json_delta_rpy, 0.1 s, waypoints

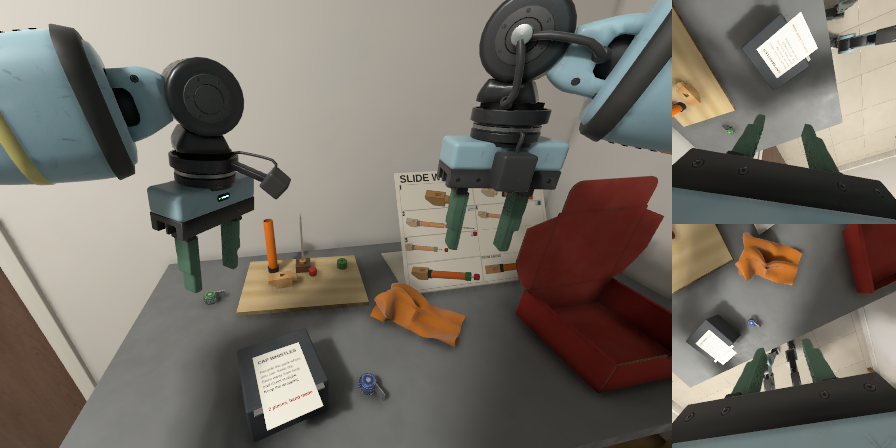R 530 -176 293, 0 0 -100, -7 -100 0, 50. L 529 162 247, -4 12 -99, -91 40 9, 52. Base. Camera 224 0 466, 89 0 -45, 0 -100 0

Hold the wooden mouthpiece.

{"right": {"position": {"x": 29.1, "y": -10.1, "z": -3.5}, "rotation": {"roll": -0.1, "pitch": -0.5, "yaw": -0.7}}, "left": {"position": {"x": 50.9, "y": -3.8, "z": -19.7}, "rotation": {"roll": 2.0, "pitch": -2.5, "yaw": 16.1}}}
